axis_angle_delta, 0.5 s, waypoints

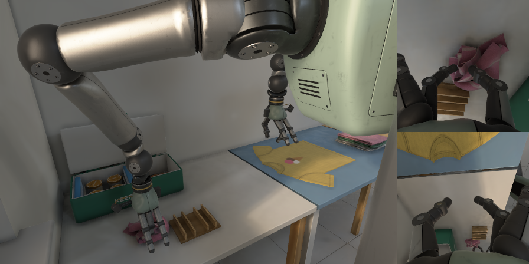R 531 -67 213, 2 0 -100, -95 -30 -2, 44, tips 0 -32 145, 23 103 129, 0 30 147, -23 102 129. L 284 481 47, -1 1 -100, 93 37 -1, 20, tips 0 19 145, 23 -102 129, 0 -18 147, -23 -103 129. Base. Camera -312 401 573, 93 -15 -34, -17 -98 -3

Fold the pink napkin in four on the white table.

right position: 0.0 0.0 0.0; rotation: -0.26 -0.96 0.12 0.3; gripper: 4.5; thumb: 0.0 0.0 0.0; index: 0.0 0.0 0.0; middle: 0.0 0.1 0.0; ring: 0.0 0.0 0.0
left position: 0.0 0.0 -0.3; rotation: -0.09 0.09 -0.99 0.1; gripper: 0.6; thumb: 0.0 -0.7 0.0; index: 0.0 0.0 0.0; middle: 0.0 0.8 0.0; ring: 0.0 -0.1 0.0
base: 0.0 0.0 0.0
